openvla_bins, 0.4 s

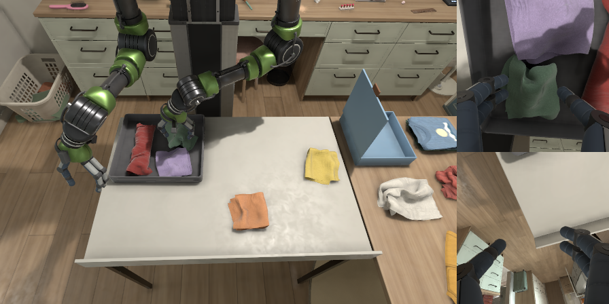R -423 94 770, -1 85 52, 99 10 -14, 77, tips 0 -48 145, 12 46 146, -12 46 146. L -194 -69 999, -3 55 84, -100 1 -4, 70, tips 0 44 146, 12 -43 147, -12 -43 146. Base. Camera 868, 3 -55 -83

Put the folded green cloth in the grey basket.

128 128 128 128 128 128 157 128 128 128 128 128 128 128 128 128 125 102 145 127 127 129 101 128 126 128 128 130 128 128 129 128 128 128 128
